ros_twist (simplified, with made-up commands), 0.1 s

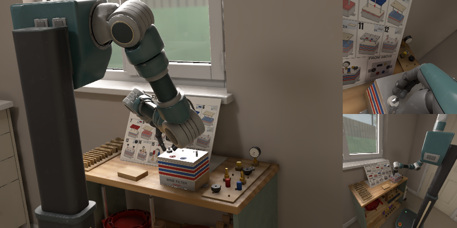R 451 -78 134, 4 0 -100, 50 -87 2, 20, tips 14 27 125, 24 62 126, 6 63 126, -10 42 57, -22 41 52. Base. Camera -971 -699 701, 89 38 -27, 37 -93 -7

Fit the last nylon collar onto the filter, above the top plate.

twist: {linear: {x: 0.039, y: -0.077, z: 0.092}, angular: {x: 0.01, y: 0.00, z: -0.04}}
gripper: {position: 0.030}
thumb: {thumb_x: 0.000, thumb_y: 0.000, thumb_z: 0.000}
index: {index_x: 0.000, index_y: 0.015, index_z: 0.000}
middle: {middle_x: 0.000, middle_y: 0.015, middle_z: -0.001}
ring: {ring_x: 0.005, ring_y: 0.000, ring_z: 0.030}
little: {little_x: -0.006, little_y: -0.011, little_z: 0.032}
cmd_vel: {linear: {x: 0.000, y: 0.000}, angular: {z: 0.00}}
